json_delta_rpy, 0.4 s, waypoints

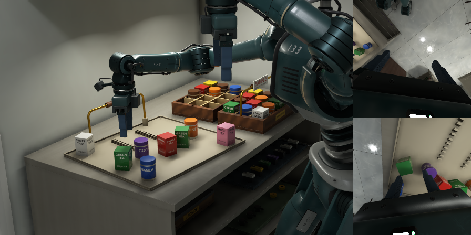R 565 -197 125, 0 0 -100, -25 -97 0, 53. L 334 269 437, 0 0 -100, 0 100 0, 110. Base. Camera 505 1489 776, -5 -94 -35, -100 7 -3

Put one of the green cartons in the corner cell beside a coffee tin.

{"right": {"position": {"x": 12.7, "y": 19.5, "z": -18.3}, "rotation": {"roll": 0.0, "pitch": 0.0, "yaw": 1.0}}, "left": {"position": {"x": 0.0, "y": -0.1, "z": 0.0}, "rotation": {"roll": -0.1, "pitch": 0.0, "yaw": 0.0}}}
